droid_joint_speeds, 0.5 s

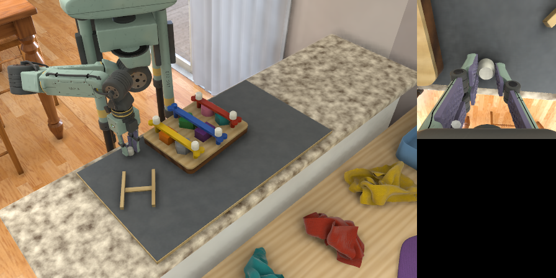R joints 84 100 -65 137 116 -99 26, 512 -68 37, 0 0 -100, 51 -86 0, 23. Torso joints 576. Base. Camera 1500 -88 954, -71 20 -68, 28 96 0

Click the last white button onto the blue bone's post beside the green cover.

[-0.01, 0.09, 0.15, -0.11, 0.16, -0.07, -0.03, 1.00, 0.000, 0.000, 0.000, 0.000]
